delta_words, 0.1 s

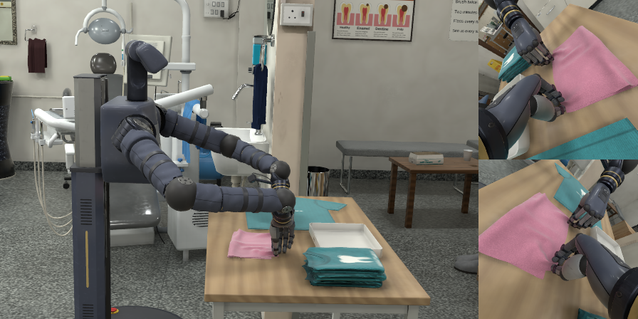R 139 690 1862, 0 100 0, 7 0 100, 5, tips 15 36 125, 21 55 126, 4 57 125, -12 55 122, -28 58 109. L 153 689 2041, 0 100 -1, -5 1 100, 5, tips 15 -36 124, 21 -56 126, 4 -56 126, -13 -55 122, -27 -57 110. Base. Camera 705, 1 21 98, 100 -3 0

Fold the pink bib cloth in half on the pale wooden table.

R down 2 tipaway 0 close 5t500505500i500493499m500495500r500494500l500495500 L down 2 tipaway 0 close 5t500495500i500507499m500506500r500505500l500506500
